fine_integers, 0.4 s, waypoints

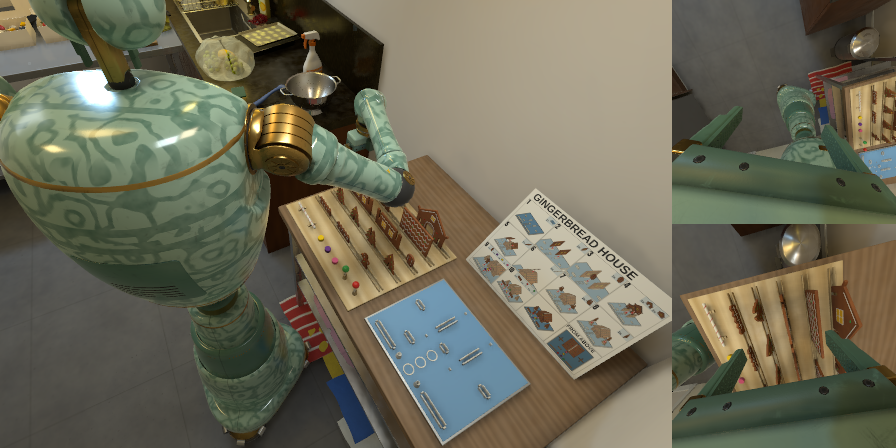R 401 -420 202, 1 0 -100, 51 -86 0, 110. L 347 223 520, 0 0 -100, 0 -100 0, 110. Base. Camera -477 -337 942, 64 0 -77, 4 -100 3
40127,-41952,20218,-30297,-8293,-244,11000,34669,22317,51984,31403,22,3,11000,0,0,0

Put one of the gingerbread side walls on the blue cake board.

39680,-42328,20323,-30305,-8231,94,11000,34700,22339,51972,31406,21,6,11000,4,3,0
